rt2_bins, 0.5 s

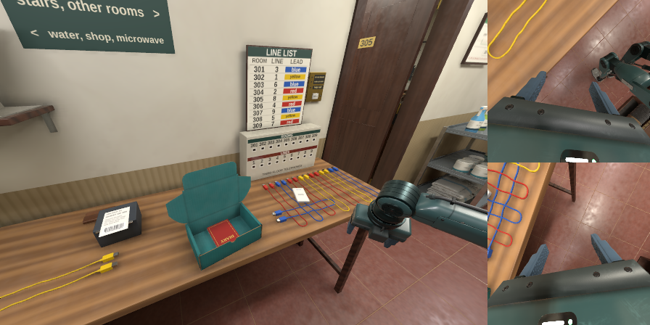R 480 -365 910, 33 -20 -92, -52 -86 1, 82. L 202 500 919, 30 -21 -93, -56 -83 1, 84. Base. Head 0 27. Camera 121 -1 1335, 89 0 -45, 0 -100 0

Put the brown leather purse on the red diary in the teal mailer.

0 128 128 128 128 128 128 64 128 128 128 128 128 128 61 126 192 76 128 128
